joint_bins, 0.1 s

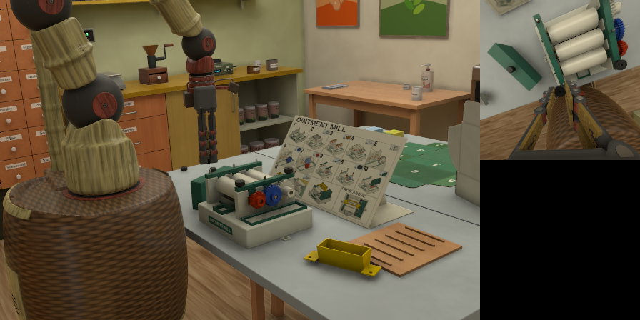R joints -10 -20 34 132 1 34 -158, 310 51 897, 0 1 -100, -22 -97 -1, 21. Torso joints 144. Base. Camera -219 -1152 1254, 44 85 -28, 88 -47 -6

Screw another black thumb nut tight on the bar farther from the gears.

128 128 128 128 127 127 128 20 128 128 128 128
